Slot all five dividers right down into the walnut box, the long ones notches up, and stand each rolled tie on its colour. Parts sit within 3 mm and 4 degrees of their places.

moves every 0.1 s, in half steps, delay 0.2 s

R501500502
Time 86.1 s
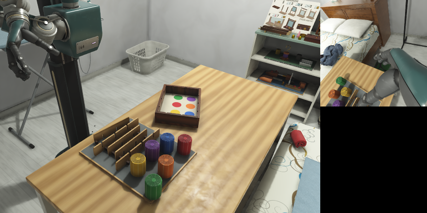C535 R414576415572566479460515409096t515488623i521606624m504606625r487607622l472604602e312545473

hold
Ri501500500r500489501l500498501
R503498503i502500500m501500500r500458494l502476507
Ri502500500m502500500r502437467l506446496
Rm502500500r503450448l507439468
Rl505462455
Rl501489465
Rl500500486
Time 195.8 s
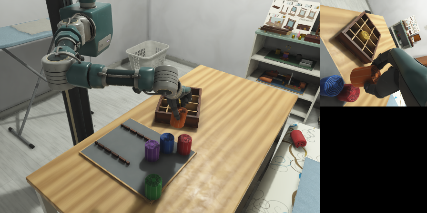C535 R521628435529596501516494599034t517522625i521571625m504571626r490540566l479539559e428585422

R546500637504454498500
R544500638503454497500e596506545
R543500636503454497500e599504555
R542504634504454494500e596508563
R541516626504458494500e592518569
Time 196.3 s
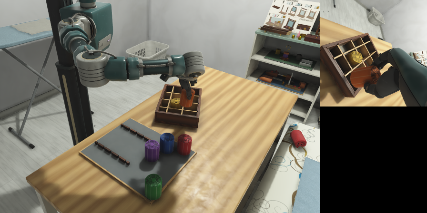C535 R532629470525596515474492596034t517522625i521571625m504571626r490540566l479539559e451585430

R532538602504466494500e573522562
R521556572503476497500
R510548537501488497500
R502532514
hold
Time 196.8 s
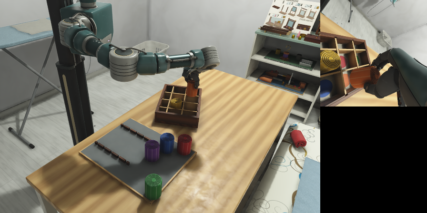C535 R541636498523594525444492582034t517522625i521571625m504571626r490540566l479539559e471589446

hold
R499498503
R499500503500500500500
hold
R499502503502500499500
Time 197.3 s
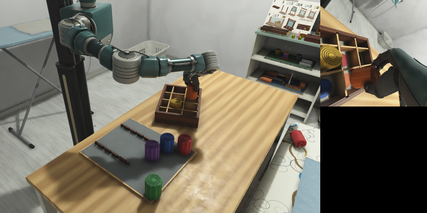C535 R542640500523594525442492581034t517522625i521571625m504571626r490540566l479539559e472592447

R502506504
R503518503501500497500
R502530504
R499538503
R497540503
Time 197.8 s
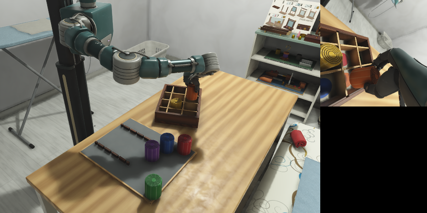C535 R542642500524594526442492581034t517522625i521571625m504571626r490540566l479539559e472593448

R497540503
R497536503
R499524503e503510507
R499512503e504500505
hold
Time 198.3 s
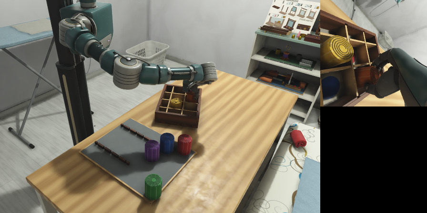C535 R543652500524593526442492581034t517522625i521571625m504571626r490540566l479539559e472598449

hold
hold
hold
R498496501
hold
R497496499
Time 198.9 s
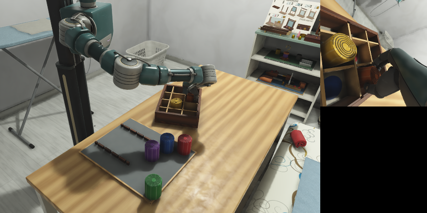C535 R543654500524593526442492581034t517522625i521571625m504571626r490540566l479539559e472598449

hold
R498500501
R499502503
hold
hold
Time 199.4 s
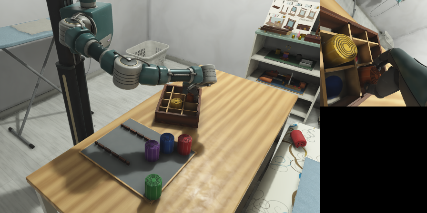C535 R542653500524593526442492581034t517522625i521571625m504571626r490540566l479539559e472598449

hold
Rt499493500i500508500m500507500
hold
Rm500507500
Rm500508500
Rm500508499
hold
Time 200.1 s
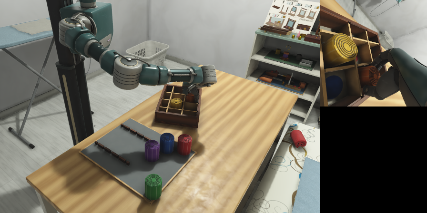C535 R543654500524593526442492581047t516516625i521578625m504577626r490540566l479539559e472598449

hold
Rm500501500
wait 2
R499490503
R498478501
R498460501
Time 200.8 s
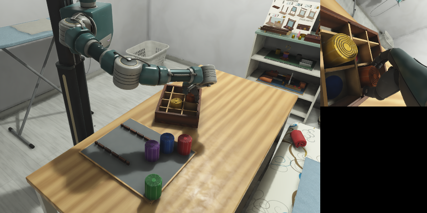C535 R543653500524593526442492581052t516515625i521578625m504586625r490540566l479539559e472598449

R497450499
R495460485500506500500
R491478465499516503500
R483492431497528503500e455490457
R477496408498538505500e439488446
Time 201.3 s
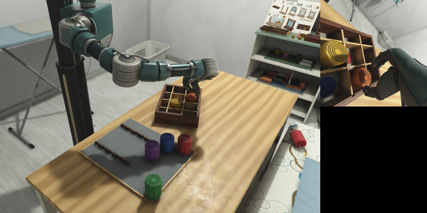C535 R542645499524593526443492582052t516515625i521578625m504586625r490540566l479539559e471595447

R473500390498544505500e427488443
R471500386498548505500
R472498383497548503500
R472498383498548501500
R472500383498548501500e426492465
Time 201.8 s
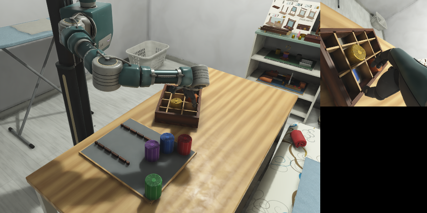C535 R537644474527595516473491596052t516515625i521579625m504586625r490540566l479539559e455592433

R472500383497550499500e425490470
R472500383498550496500e430490474
R471500386498548496500
R474500396498542496500
R479498413498536496500
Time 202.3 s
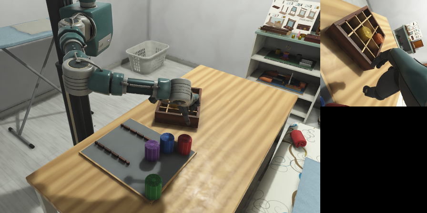C535 R531644443532595502517492598052t516515625i521578625m504586625r490540566l479539559e436590424

R485500441498524496500
R491498469499514498500
R497498493
hold
R499498503
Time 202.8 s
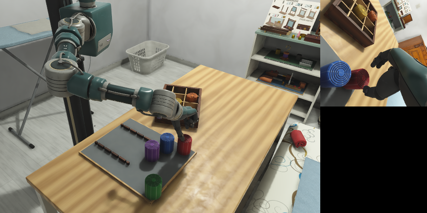C535 R527644423534594494541491591052t516515625i521578625m504586625r490540566l479539559e426590422

hold
Rt499495500i502505500m503498500
R499502503t499493500i502507500m503500500
R499508503i502506500
R499522503m500501500
R499534503
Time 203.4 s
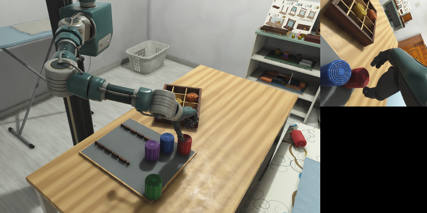C535 R526644423533594493543492590058t515511625i523583625m506585625r490540566l479539559e426590422

R499540503
R497538503e510512502
R498528505e505506502
R500514504499500498500
R499504503
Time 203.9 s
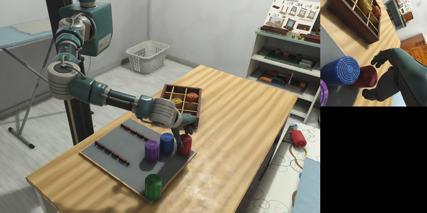C535 R527653422533594493543492590063t515508625i524585625m506585625r490540566l479539559e427593422

hold
hold
hold
Rt501508500i497492500m498492500
Rt502516500i498491500m498493501
Rt502514500i498492500m498493501
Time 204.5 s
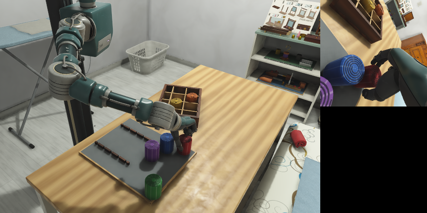C535 R527655423534594493543492590063t515508625i524585625m506585625r490540566l479539559e427593422

Ri500492500m499492500
Ri500492500m500492499
Rm500493499
hold
hold
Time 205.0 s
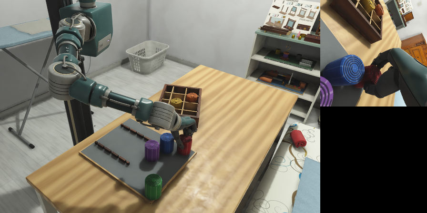C535 R527655422534594493543492590039t517520625i522574626m504574626r490540566l479539559e427593422

hold
hold
R499490503
R498476505
R498448516500496500500
R499424531501488502500
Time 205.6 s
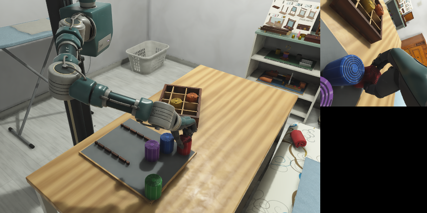C535 R527654423534594493543492590036t517521625i522572626m504571625r490540566l479539559e427593422

R499410562499476503500
R499414592498464505500e523472503
R500434618500456504500e537474505
R500460629500452504500
R499484632502450504500
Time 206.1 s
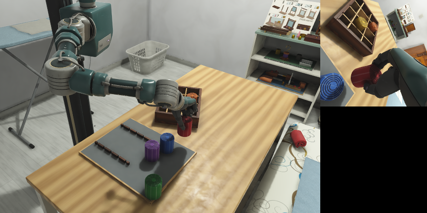C535 R526637434533594498528492596035t517521625i522571626m504570625r490540566l479539559e428588422

R499494632501450502500
R497500632503450501500
R497500632502450499500e566504525
R500500633504448498500e571504532
R499500632503450497500e576508538
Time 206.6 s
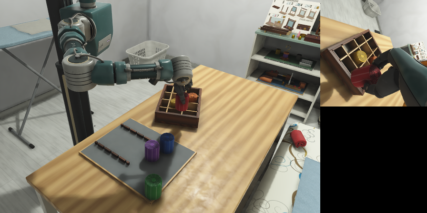C535 R526632467529595511486493599035t517521625i522571626m504570625r490540566l479539559e441587426

R498502619503456497500e567512538
R498504599504462494500e560508537
R499520566502474495500
R499532538501486497500
R498536514
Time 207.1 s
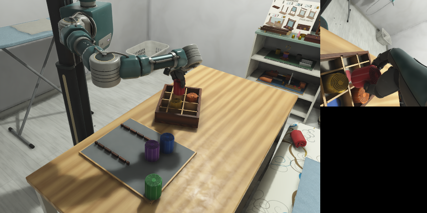C535 R525633498524594524447492584035t517521625i522571626m504570625r490540566l479539559e458589435

R498526505
R497514503
hold
hold
hold
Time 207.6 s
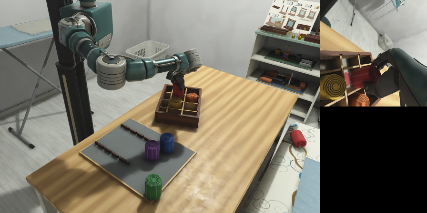C535 R525640503524594526442492581035t517521625i522571626m504570625r490540566l479539559e461592437

R500502500
R500506500501500502500
R500518500
R499530503
R499538503
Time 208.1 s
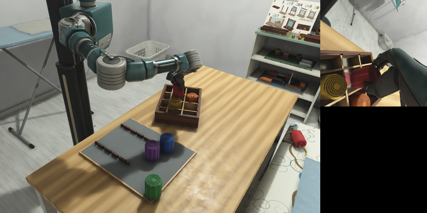C535 R525641503523594526442492581035t517521625i522571626m504570625r490540566l479539559e461593437

R499540503
R499540503e504514505
R499536503
R499524503
R499514503
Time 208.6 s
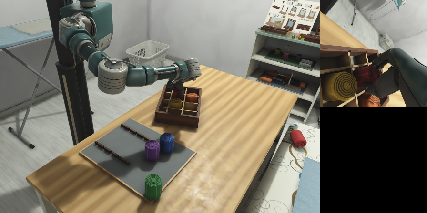C535 R526650503523594526442491581035t517521625i522571626m504570625r490540566l479539559e461597438

hold
hold
R498498501
hold
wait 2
Rt499493500i499507500m500508501
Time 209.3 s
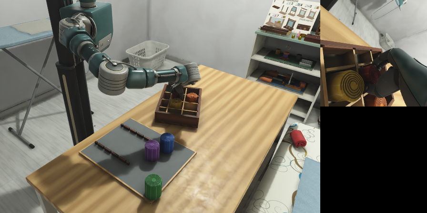C535 R526654503523594526442491581035t517521625i522571626m504570625r490540566l479539559e461598439

hold
Ri500506500m500508500
Rm500507500
Rm500507500
Rm500505500
hold
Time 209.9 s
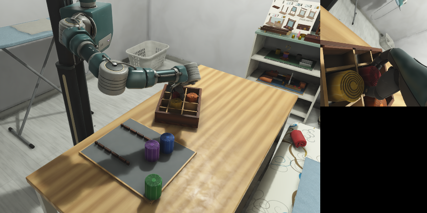C535 R526654503523594526442491581050t516514625i521578626m504580626r490540566l479539559e461598439

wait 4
R499500503
hold
hold
R499490503
R498478501
R498460501
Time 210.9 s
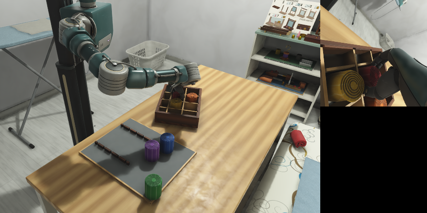C535 R526654503523594526442491581053t516514625i521579626m504585626r490540566l479539559e461598439

R497450499
R495458485498504501500
R490478463499510503500e476480480
R483494431499520503500
R478496405499526503500
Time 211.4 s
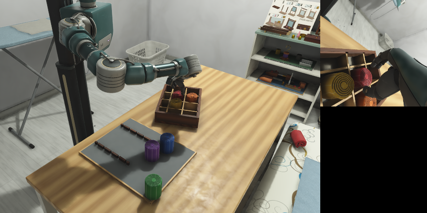C535 R525645501523594525444492582053t516514625i521579626m504585626r490540566l479539559e460595437

R474500387498530501500
R473500381498532501500e422492462
R473500379498532501500e424488468
R473498379498532501500e427486473
R471500380498532501500
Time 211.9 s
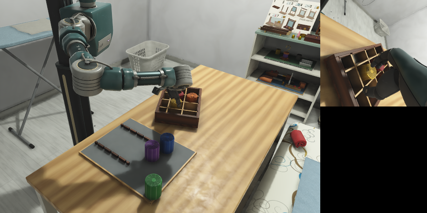C535 R521644477527594520463491592053t516514625i521579626m504585626r490540566l479539559e444593427

R471500380498534501500
R471498380499534498500
R471498381499532498500
R475500393499528498500e464492494
R480500410499524498500
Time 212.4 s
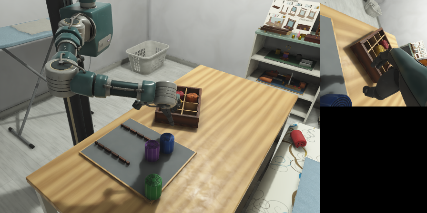C535 R513644442532594510494492599053t516514625i521579626m504585626r490540566l479539559e426591422

R487498440499516498500
R491498469500510500500
hold
hold
hold
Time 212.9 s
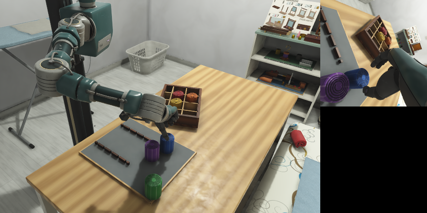C535 R510644424534594505509491599053t516514625i521579626m504585626r490540566l479539559e419590420

hold
R501502502t499496500i502505500m503498500
R501508502499500498500t499494500i502507500m503501500
R500522504
R497534503
R497542503
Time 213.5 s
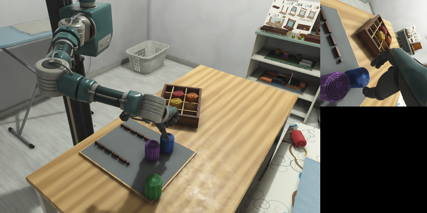C535 R510645424534594505510491599058t515511625i523583626m506584626r490540566l479539559e420590421

R499540503
R499528503
R499514503
R499504503
hold
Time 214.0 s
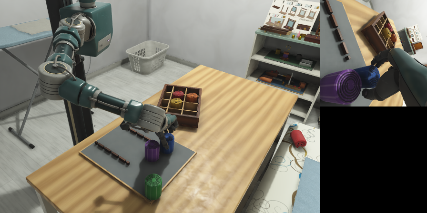C535 R510654424534594505510491599062t515508625i523585626m507586626r490540566l479539559e421593421

hold
Rt501506500i498494500m497493500
Rt502515500i498490500m497491500
Ri498490500m498491500
Ri499491500m500492500
Ri500492499m500492499
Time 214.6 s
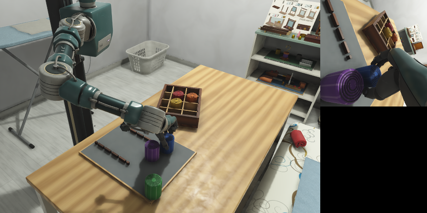C535 R510655424534594505510491599051t516514625i522580626m504580626r490540566l479539559e421593421

hold
hold
Ri500497500
hold
hold
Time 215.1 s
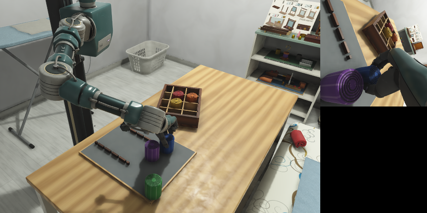C535 R510655424534594505510492599036t517520625i521572626m504571625r490540566l479539559e421593421

hold
R500490504
R502476510498496501500
R512448527498490501500
R525426550498484501500
R540422581499474503500e551480506
R550436603499464503500e576480512
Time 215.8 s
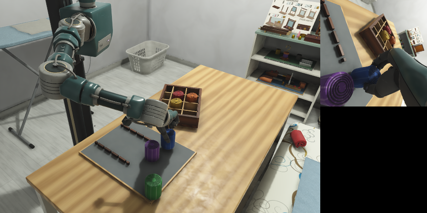C535 R511650426534594505507492599035t517520625i521571626m504570625r490540566l479539559e421592421

R557462615501460502500
R559484618501460502500
R557496619502458499500
R557498619502458499500e606506547
R556500617502460499500e603502555
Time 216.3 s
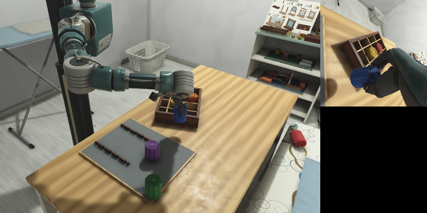C535 R525637454529595515474492596035t517521625i521571626m504570625r490540566l479539559e439589425

R554498612501462497500e599502561
R542504589501470497500e574510554
R528508562501480497500e554508542
R514512531501490497500
R504510514
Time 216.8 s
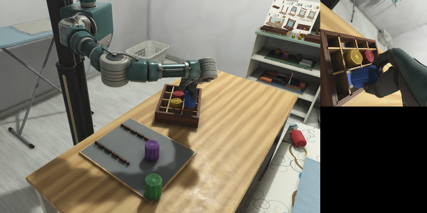C535 R538638481524594525445492583035t517521625i521571626m504570625r490540566l479539559e463590439

hold
R497502503
hold
hold
hold
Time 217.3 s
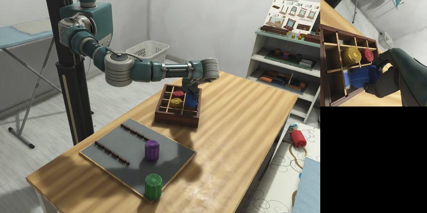C535 R539640483524594526442492581035t517521625i521571626m504570625r490540566l479539559e466592442

R500502500501498502500
R502506499
R500518500
R498528501
R498538501
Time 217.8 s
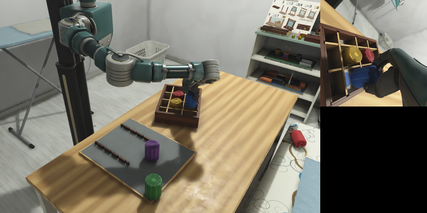C535 R539641483523594527442491581035t517521625i521571626m504570625r490540566l479539559e467592443

R499540503
R497540503
R499534503
R499524503
R499512503
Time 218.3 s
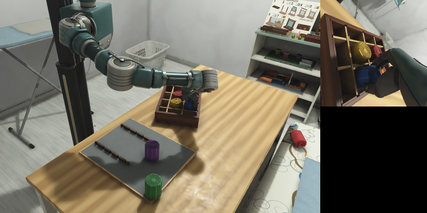C535 R539651483523594526442491581035t517521625i521571626m504570625r490540566l479539559e467597444

hold
hold
hold
Rt499495499i500508500m500508500
hold
Ri500507500m500508501
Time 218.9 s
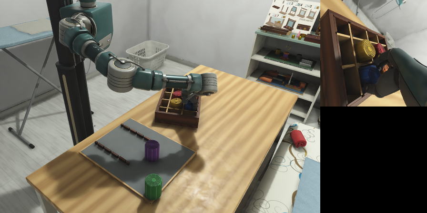C535 R540654483523594526442491581035t517521625i521571626m504570625r490540566l479539559e468599444

Rm500509500
hold
hold
hold
hold
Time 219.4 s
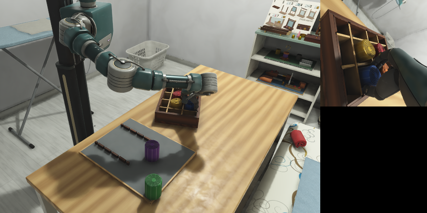C535 R540653483523594526442491581051t516516624i521580626m504584625r490540566l479539559e468599444

hold
R499490503
R499478503e502486499
R498458501e498476495
R495448498498502501500e499474492
R487460486499510503500e486480482
R477478469499518503500e469488470
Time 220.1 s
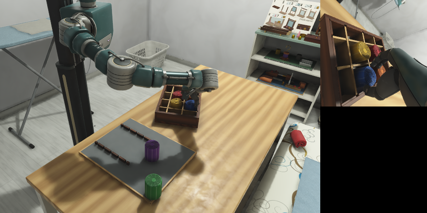C535 R539648483523594526442491581051t516516624i521580626m504585625r490540566l479539559e467596444

R459492442498532505500
R442496419496544506500
R430498402496552506500
R428500396495556504500e380486442
R430498396497556503500
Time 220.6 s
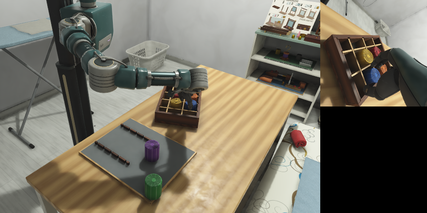C535 R530644468525595518465491593051t516516624i521580626m504585625r490540566l479539559e455593433

R430498396496556502500
R428500396497556499500
R428500396497556497500
R428498396498556496500
R429498398498556495500
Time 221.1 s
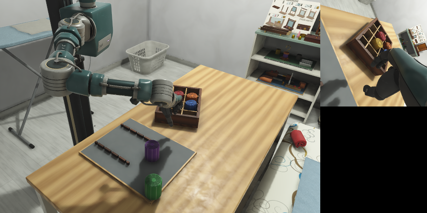C535 R513644440529596503514493599051t516516624i521580626m504585625r490540566l479539559e423590421

R435500408499550494500
R446498423499542494500
R464498448500528496500
R482498473498516496500
R492500492
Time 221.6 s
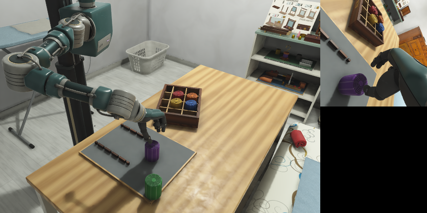C535 R497644416531594489554491584051t516516624i521580626m504585625r490540566l479539559e397586421

hold
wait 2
R499502503t499492500i502506500m503501500
R499508503
R499522503
R499534503
